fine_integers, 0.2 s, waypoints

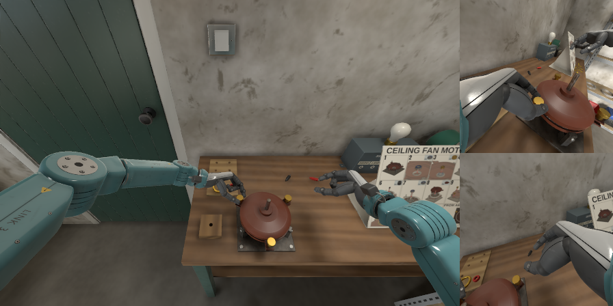R 460 -277 202, 43 63 -65, 82 -57 0, 20, tips 15 22 124, 15 72 125, 6 44 74. L 480 -35 97, -53 -63 -57, -76 65 0, 10, tips 19 -30 124, 15 -65 125, 6 -45 63. Base. Head 0 43. Camera 136 -1 631, 73 0 -68, 0 -100 0
46034,-27684,20214,-22492,-11814,-10443,2045,1497,2231,12426,1504,7186,12511,628,4368,7423,48015,-3511,9720,9251,-20142,4898,969,1883,-3042,12381,1542,-6492,12546,631,-4530,6260,0,0,0,-15,7496

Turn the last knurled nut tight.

46083,-27645,20206,-22498,-11815,-10434,2057,1510,2239,12428,1488,7147,12509,614,4398,7385,48378,-3153,9801,9299,-20164,4894,1010,1783,-2758,12272,1545,-6523,12439,630,-4485,6363,0,0,0,-27,7482
